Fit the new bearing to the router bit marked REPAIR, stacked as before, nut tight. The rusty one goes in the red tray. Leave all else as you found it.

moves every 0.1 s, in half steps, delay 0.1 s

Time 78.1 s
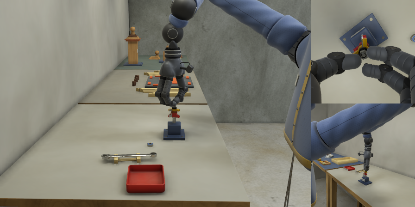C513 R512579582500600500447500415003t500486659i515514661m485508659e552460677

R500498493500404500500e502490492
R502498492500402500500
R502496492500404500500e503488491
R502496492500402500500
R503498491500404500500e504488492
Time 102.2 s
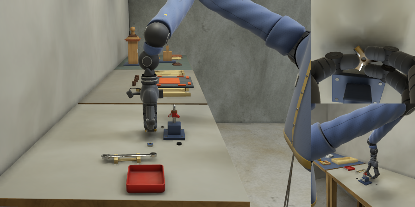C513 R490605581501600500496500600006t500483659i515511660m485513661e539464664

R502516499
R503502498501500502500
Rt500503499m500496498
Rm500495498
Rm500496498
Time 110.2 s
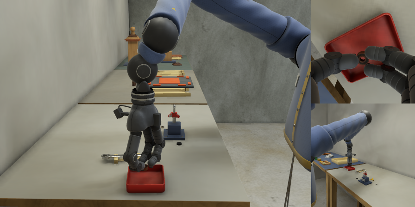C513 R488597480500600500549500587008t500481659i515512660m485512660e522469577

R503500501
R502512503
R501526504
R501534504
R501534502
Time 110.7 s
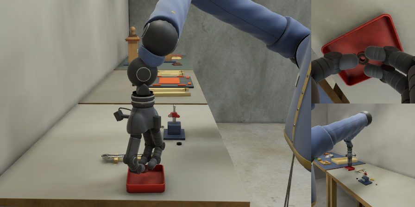C513 R488600480500600500549500587008t500481659i515512660m485512660e521470577

R503528501
R503522501
R503512501
hold
hold
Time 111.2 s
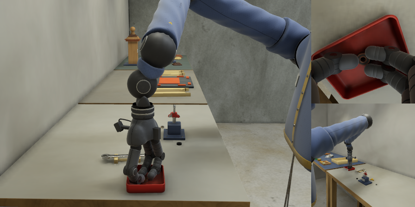C513 R488607481500600500549500587008t500482658i515512661m485513660e519475576

Rt500502499i500498498m500498499
R502498499t500500501i500499500m500499500
R502482499t500498500i500502500m500501500
R502464503t500497500i500503500m500503500
R505456523499502506500t500495500i500506500m500506500
R507458550496506512500t500498500i500507500m500507500e509460564
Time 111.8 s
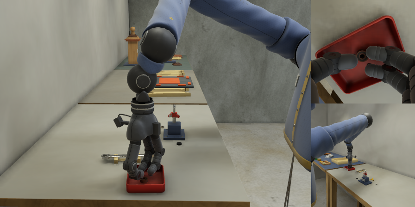C513 R487602481500600500549500587012t500480658i515514661m485515660e520473577

R509472585492510520500m500505500
R512490612491512525500
R512498624489514527500
R512498624487514528500e516482633
R513500621487512528500i500500499e522484627
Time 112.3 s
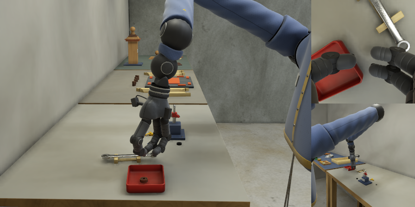C513 R489598508478597493556519581019t500478658i515520661m485520661e522464605

R513500621489512527500e525492625
R512498619488514525500e526502627
R511500618487518520500e530510624
R510500609490526499500e531512612
R506502589493534476500e526514590
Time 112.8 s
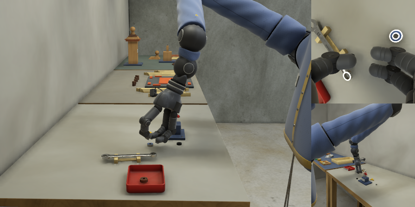C513 R492598541456589486561541568019t500478658i515520660m485520661e530462640

R499500553500538457500e508510538
R496500515506536448500e486510483
R494498494510532450500e476510456
R497502492511526459500
R499510496508518473500
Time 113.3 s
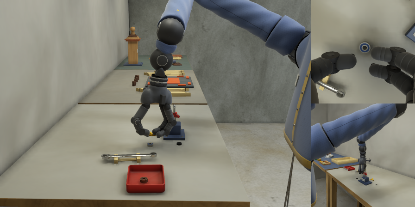C513 R492599551493600498590507542019t500478658i515520660m485521661e530465645

R501516497504508485500
R501512497
hold
hold
hold
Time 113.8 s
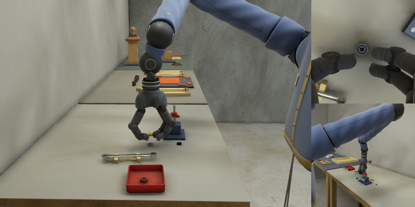C513 R492602551500600500592500539019t500478658i515520660m485521661e527467643

hold
hold
R502498496500502500500
hold
hold
R501498497
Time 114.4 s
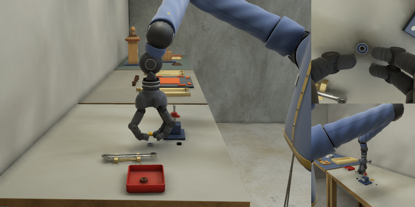C513 R492602550500600500592500538019t500478658i515520660m485521661e527467642

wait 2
R500512500t500496500i500504500m500504499
R498524501
R498530501
R500526500
R502514499i500501500
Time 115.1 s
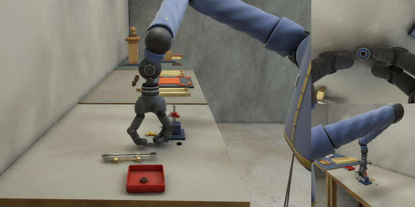C513 R491607551500600500592500538027t500475658i515524660m485524660e526470642

hold
hold
hold
Rt500505500i500496500m500496500
R502500499i500495500
Rt500505500m500496500
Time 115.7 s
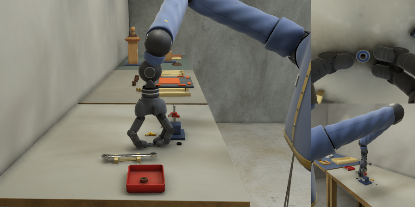C513 R491608551500600500592500538026t500475658i515524660m485524660e525472642

Ri500495500m500496500
Rt500502500i500495500m500496500
Rt500502500i500495500m500496500
Rt500499500i500499500m500496500
Rt500498500i500501500m500496500
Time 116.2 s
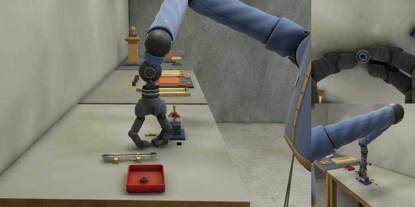C513 R492609551500600500592500538014t500480658i515517660m485518660e525472642

Rm500496500
Rm500496500
Rm500496500
Rm500496500
Rm500496500
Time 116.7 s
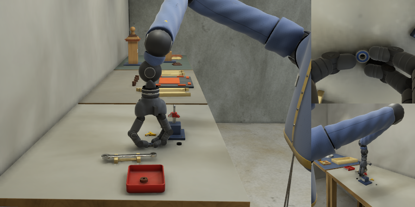C513 R492609551500600500592500538013t500479658i515517660m485512660e525472642

Rt500501500m500501500
Rt500504500i500498500m500500499
Rt500505499i500497499m500499499
hold
Rt500503499i500496499m500498500
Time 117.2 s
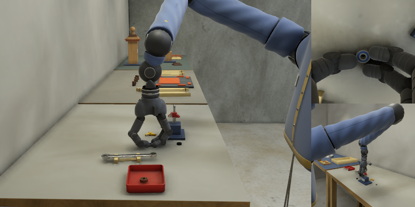C513 R492609551500600500592500538010t500481658i515517660m485510659e525472642

hold
Rt500503499m500499500
Rt500504499m500499500
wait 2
R503484498
R506464501e514476503
R517438515500506500500t500504498i500494498m500499500
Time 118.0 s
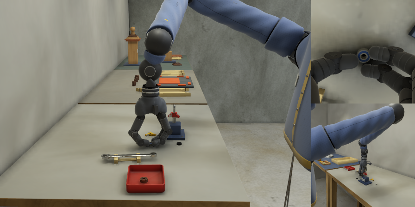C513 R492605551500600500592500538008t500482659i515517661m485507659e526469642

R532418529500514500500
R542406544500520500500
R548400550502522499500e563446562
R550400551502522499500e568446558
R550406551502522499500e569452560
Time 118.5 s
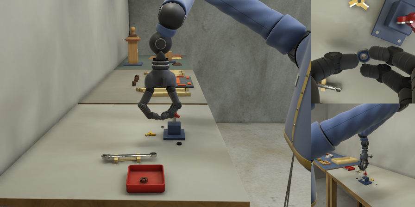C513 R501584562499600500597501524007t500482659i515517661m485506659e538458654

R551434552501520497500e560472561
R549462552501516497500
R539484541502512499500
R527494526502508499500
R514498510
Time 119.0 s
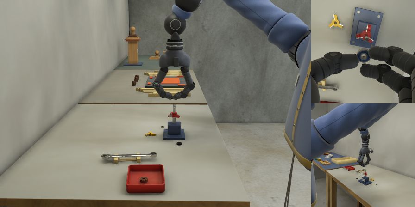C513 R513571575499600500600501509007t500482659i515517661m485506659e554451670

hold
hold
hold
R498512511
R494526521
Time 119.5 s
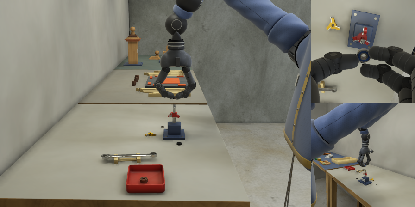C513 R514572576500600500600500508007t500482659i515517661m485506659e555451671

R497528514
R499520503
R501508497
R502500496
hold
